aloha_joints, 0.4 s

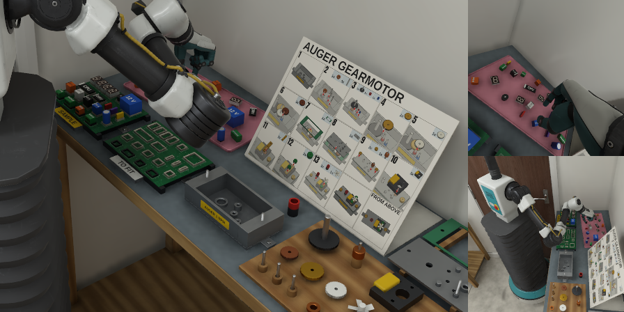R joints -12 47 121 13 -84 65, 380 -442 120, 0 0 -100, 72 -69 0, 12, tips 15 27 124, 15 65 125, 6 44 74, -10 40 66, -22 39 59. Torso joints 447. Base. Camera -1234 -315 1039, 81 -12 -58, -11 -99 6
[-0.210, 0.826, 2.114, 0.229, -1.462, 1.141, 0.13, 0.015, 0.027, 0.124, 0.015, 0.065, 0.125, 0.006, 0.044, 0.074, -0.010, 0.040, 0.066, -0.022, 0.039, 0.059, 0.447, 0.000, 0.000, 0.000]

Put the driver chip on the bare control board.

[0.046, 0.738, 1.743, 0.095, -1.675, 1.418, 0.13, 0.015, 0.027, 0.124, 0.015, 0.066, 0.125, 0.006, 0.043, 0.074, -0.010, 0.040, 0.066, -0.021, 0.039, 0.059, 0.447, 0.000, 0.000, 0.000]
